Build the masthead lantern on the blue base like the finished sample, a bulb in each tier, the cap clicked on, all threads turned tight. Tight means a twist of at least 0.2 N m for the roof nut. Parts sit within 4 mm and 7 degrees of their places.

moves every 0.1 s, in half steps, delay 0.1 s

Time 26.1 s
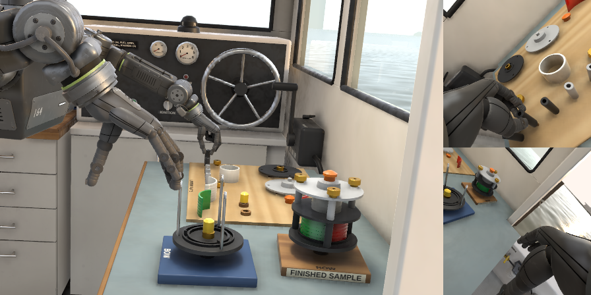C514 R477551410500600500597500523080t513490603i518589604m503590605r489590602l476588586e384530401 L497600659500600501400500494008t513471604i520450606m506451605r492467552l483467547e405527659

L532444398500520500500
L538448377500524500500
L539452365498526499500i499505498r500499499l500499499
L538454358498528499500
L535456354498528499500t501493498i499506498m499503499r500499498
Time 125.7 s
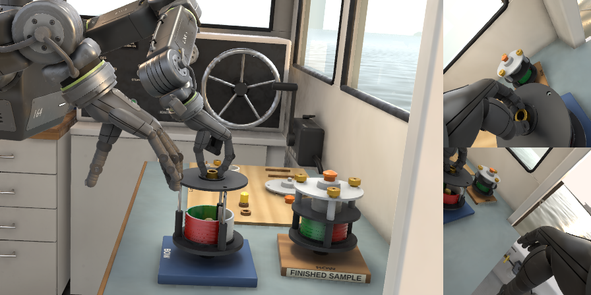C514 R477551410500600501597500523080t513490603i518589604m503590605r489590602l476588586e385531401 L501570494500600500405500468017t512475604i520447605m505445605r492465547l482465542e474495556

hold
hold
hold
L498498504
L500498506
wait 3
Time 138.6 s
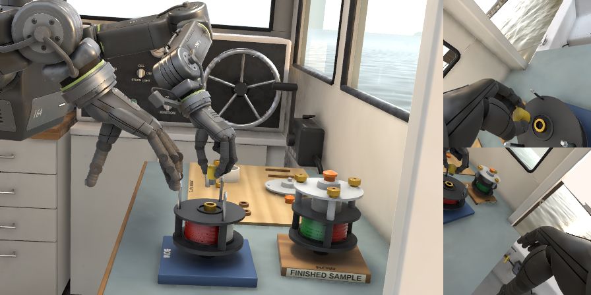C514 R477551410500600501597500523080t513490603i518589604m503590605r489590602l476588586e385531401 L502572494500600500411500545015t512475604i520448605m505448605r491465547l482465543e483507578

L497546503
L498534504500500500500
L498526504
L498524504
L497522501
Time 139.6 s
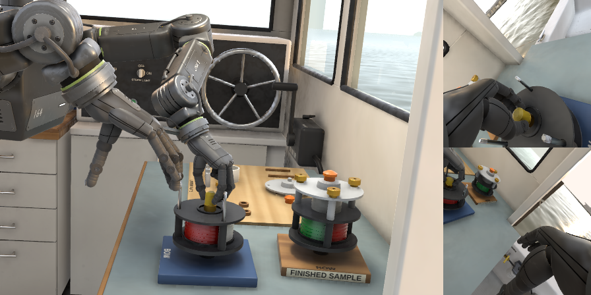C514 R477551410500600501597500523080t513490603i518589604m503590605r489590602l476588586e385531401 L502583494500600500410500545015t512475604i520448605m505448605r491465547l482465543e484512576

Lt500496499i499503499m500502499r500499500
Lt500501500i500501500m500501500r500500499
Li500499500m500499500r500501500
Lt500501500i500498500m500498500r500501500
Lt500501500i500497500m500497500
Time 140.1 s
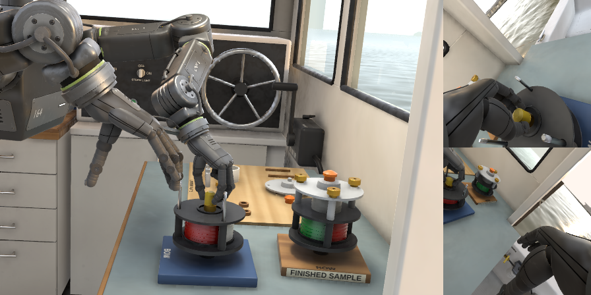C514 R477551410500600501597500523080t513490603i518589604m503590605r489590602l476588586e385531401 L501583494500600500411500545017t512477604i520448605m505447605r492465547l482465543e484512576

Lt500503500i500497500m500497500r500499500
Li500497500m500497500
Li500497500m500497500r500500502l500500502
Li500497500r500500504l500501502
Lr500501504l500502505
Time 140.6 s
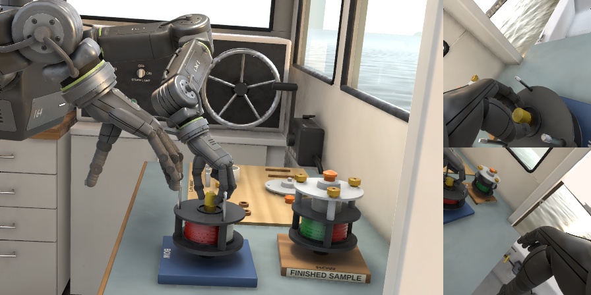C514 R477551410500600501597500523080t513490603i518589604m503590605r489590602l476588586e385531401 L501583494500600500411500545024t512480604i520443605m505443605r492465548l482465544e484512576

L498484504t501500500r500501506l500501503
L498460504
L503436514500498500500t501498500i499501500l501500503
L508420532500494500500t501493499i499504499m500502499r500499500l501500502e491452533
L519426562500492500500t500499500i500501500m501500500r500500501l501501503e490454561
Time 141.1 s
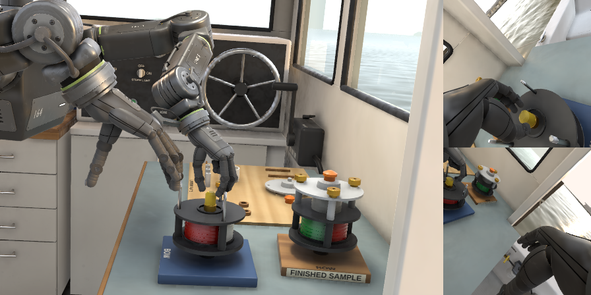C514 R477551410500600501597500523080t513490603i518589604m503590605r489590602l476588586e385531401 L502576495500600500410500544023t513478604i520442605m505442605r492466555l482467549e483508578

L529442597500488500500t500495499i500503500m500502500r500500499l500500501e487462588
L536464626499486502500t499501500i500499500m500499500r500500501e484476610
L537484644499484502500t500496500i500502500m500502500r500500499l500500499e480490622
L534498651499484502500t500503501i500499500m500500501r500500501l500500501e474500626
L529510653500482500500e467508625
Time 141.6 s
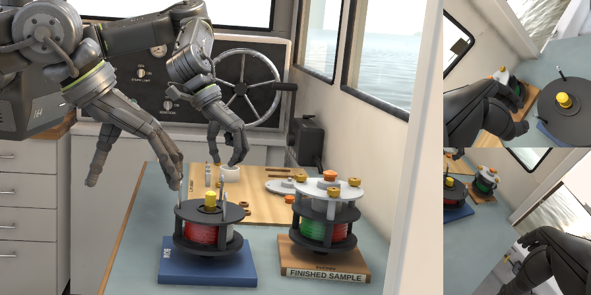C514 R477551410500600501597500523080t513490603i518589604m503590605r489590602l476588586e385531401 L508569514500600500407500537018t513475604i520444605m505443605r492466555l482467549e481503594

L525516653502482501500l500500501e462514623
L518524655502480501500e454520620
L513528655502480501500e447522617
L506532656500480500500
L501536654500480500500
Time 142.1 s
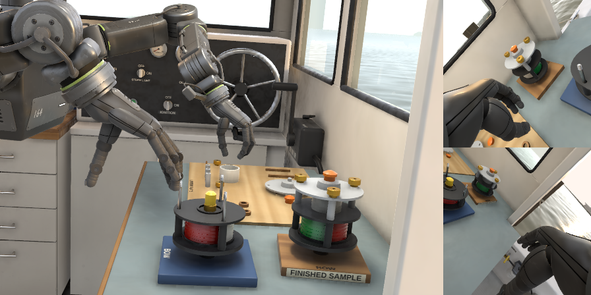C514 R477551410500600501597500523080t513490603i518589604m503590605r489590602l476588586e384531401 L512573542500600500403500525022t513478605i520443605m505443606r492466556l482467551e473506617

L494538654500480500500
L488540653502480501500e416538602
L482542653502480501500
L476544650502480501500e399554590
L471546648500480500500
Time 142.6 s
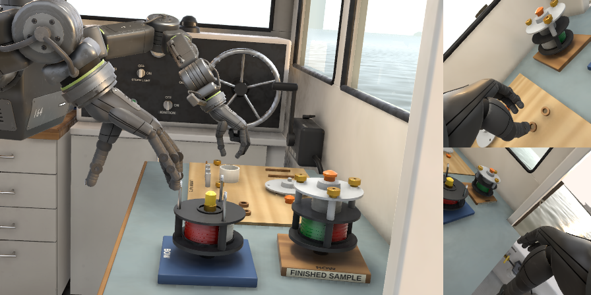C514 R477551410500600501597500523080t513490603i518589604m503590605r489590602l476588586e384531401 L511581574500600500401500512022t513478605i520443605m505443606r492466556l482467551e455515642

L465548646502480501500
L461548644500482500500
L456550642502482501500
L452552640500484500500
L454552626502486501500
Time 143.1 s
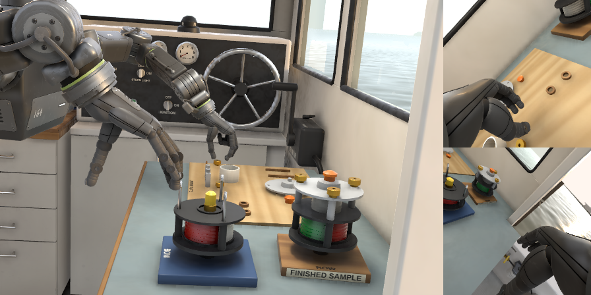C514 R477551410500600501597500523080t513490603i518589604m503590605r489590602l476588586e385531401 L505589598500600499400500501022t513478605i520443605m505443606r492466556l482467551e436523653

L459548604502488501500
L469538574
hold
hold
L495504507501498498500
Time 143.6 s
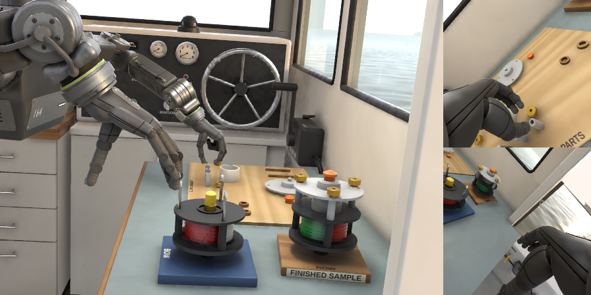C514 R477551410500600500597500523080t513490603i518589604m503590605r489590602l476588586e385531401 L499597615499600500400499494022t513478605i520443605m505443606r492466556l482467551e419529658

hold
hold
hold
hold
L499514497
L499530497
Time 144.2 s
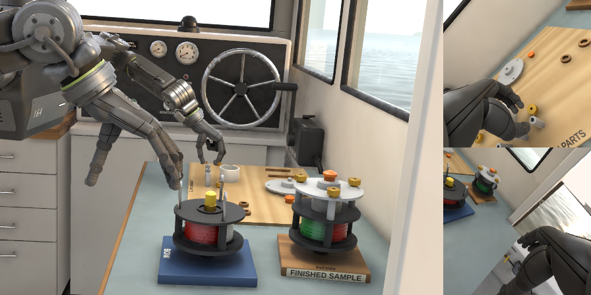C514 R477551410500600500597500523080t513490603i518589604m503590605r489590602l476588586e385531401 L499597615500600500400500494022t513478605i520443605m505443606r492466556l482467551e418529658

L500542496
L499544497t500497500i500502500m500503500
L499540497t500494500i500504500m500506500
L498532499i500504500
L497522501t500495500i500505500m500506500
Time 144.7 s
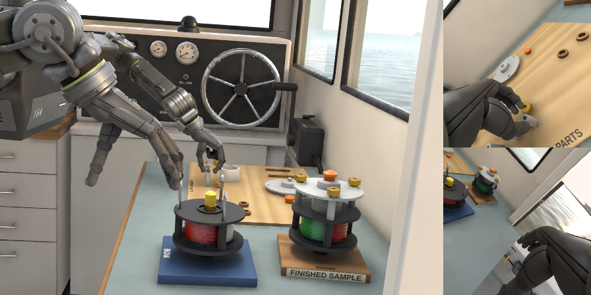C514 R477551410500600500597500523080t513490603i518589604m503590605r489590602l476588586e385531401 L499604614500600500400500494018t513476605i520445605m505446606r492466556l482467551e422529657

L497512501t500495500i500505500m500506500
Lt500497500i500505500m500506500
Lt499500500i500505500m500501499
Lt500496499i500501500m500502499
Lt501490497i499502499m500504498r500500498l500500498
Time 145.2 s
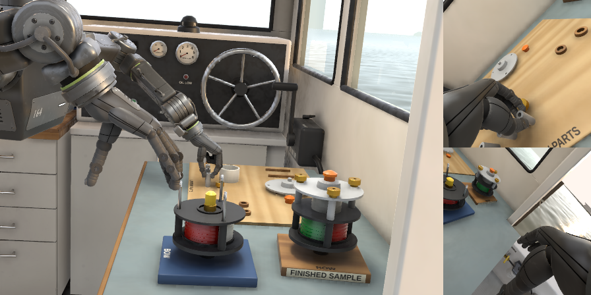C514 R477551410500600500597500523080t513490603i518589604m503590605r489590602l476588586e385531401 L499606614500600500400500494009t513473605i520451606m505452606r492466556l482467551e424529657

Li499501499
Lt501492498m500503499r500500497l501500498
Ll501500498
Lr500500498
L500500500i500503499r500500498l500500498
L501500498
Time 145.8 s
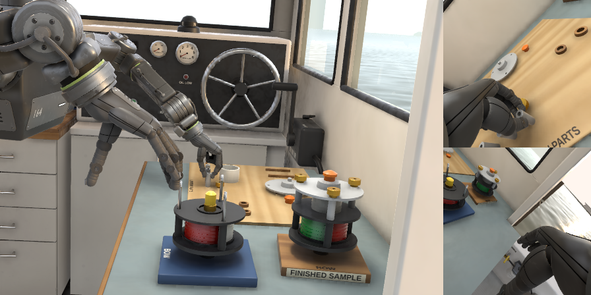C514 R477551410500600500597500523080t513490603i518589604m503590605r489590602l476588586e385531401 L499606614500600500400500494007t513471605i520450605m505452606r492466552l483467547e424529657

Lm500503498r500499498
Lt501492498i499503499l500499499
Lm500504498l500499499
Lt501491497r500499499l500499499
Lr500499498l500499498
Lm500503499
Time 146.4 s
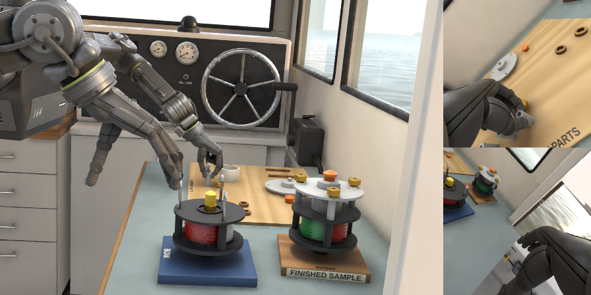C514 R477551410500600500597500523080t513490603i518589604m503590605r489590602l476588586e385531401 L499607614500600500400500494007t513471605i520451605m505452605r492465550l482466545e424529657

L498488499
L498466499
L502444490500502500500
L509434473500504500500
L521432444498510499500
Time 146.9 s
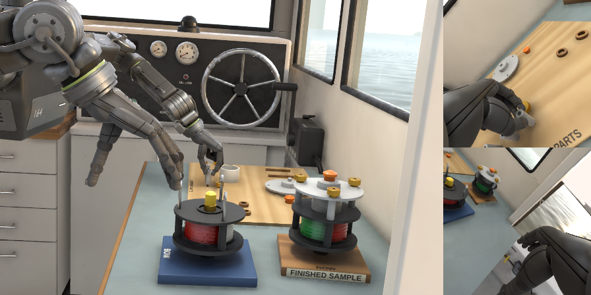C514 R477551410500600500597500523080t513490603i518589604m503590605r489590602l476588586e385531401 L499603614500600500400500494007t513471604i520450605m505452606r492465548l482465544e422529657

L534434413500514500500
L543438386500520500500
L546440370500522500500
L545444361500524500500
L541446357498524499500
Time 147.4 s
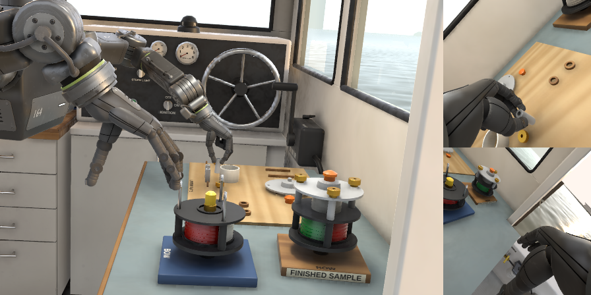C514 R477551410500600500597500523080t513490603i518589604m503590605r489590602l476588586e385531401 L506591598500600500400500503007t513470604i520450605m505452606r492465548l482465544e434525654

L535448354498526499500
L531450353498526499500i499505498m500504498
L528452351498528499500
L523454351500528500500
L519456350498528499500t501495499i499503499m500503499e593466402
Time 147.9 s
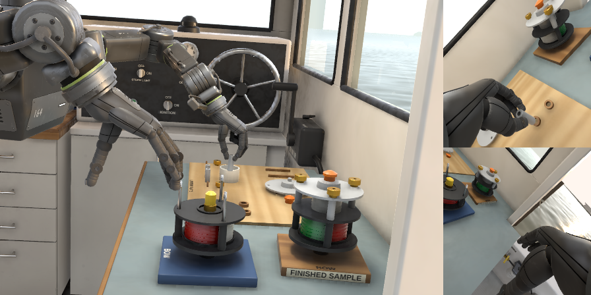C514 R477551410500600500597500523080t513490603i518589604m503590605r489590602l476588586e385531401 L513581571500600500402500519007t513471604i520450605m505452606r492465548l482465544e456520642

L513456349498528499500r499500501l500500501
L509456348498528499500t501494498
L503458347498530499500t500492498
L499460348498528499500i500504499e562476387
L494462348498528499500t500492498e555476380
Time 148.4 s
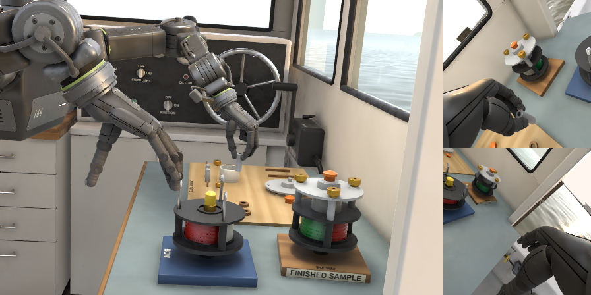C514 R477551410500600500597500523080t513490603i518589604m503590605r489590602l476588586e385531401 L516573543500600500407500537007t513471605i520450605m506452606r491465549l482465545e472514623

L491462346498528499500r500500499l501500499e547476377
L486464347498528499500m499504498e539482375
L479466348498526499500e531486374
L475468348498526499500e524490371
L469472351498524499500e516492368
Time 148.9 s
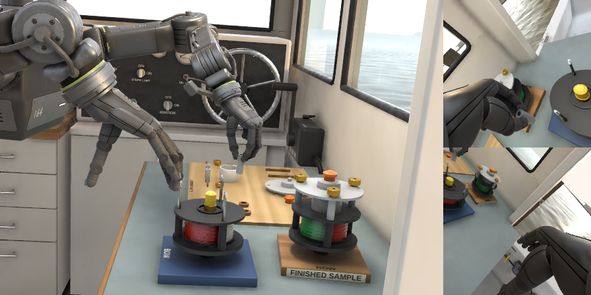C514 R477551410500600500597500523080t513490603i518589604m503590605r489590602l476588586e384531401 L515566510499600500416499554006t513470605i520450605m505452605r491465548l482465544e482509595

L467478352498522499500
L466488364498520499500
L468500389498516499500
L476508423
hold
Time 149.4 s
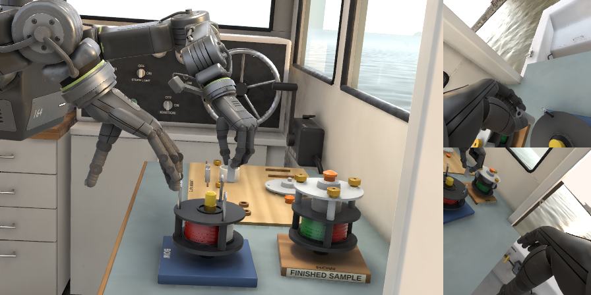C514 R477551410500600500597500523080t513490603i518589604m503590605r489590602l476588586e384531401 L510563486499600500424499565006t513470605i520450605m505452605r491465548l482465544e483509577

Lt501494498m501502499
Lt501495499r500500501l500500501
L497500501m500502500
Ll500501501
Lt501494498r500500501
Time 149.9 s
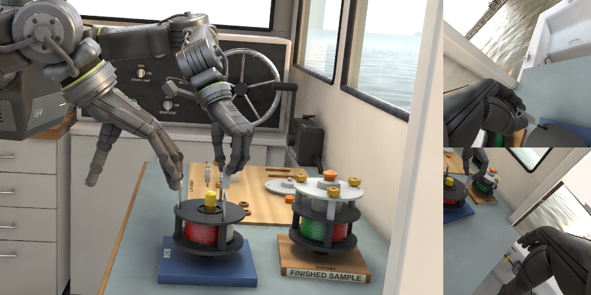C514 R477551410500600500597500523080t513490603i518589604m503590605r489590602l476588586e385531401 L508564481500600500425500566007t513471605i520450605m505452606r491465549l482465545e483511572

L498500504498500499500
L499500508497500497500
L498502510
L499506508496500498500
L500510506498502499500
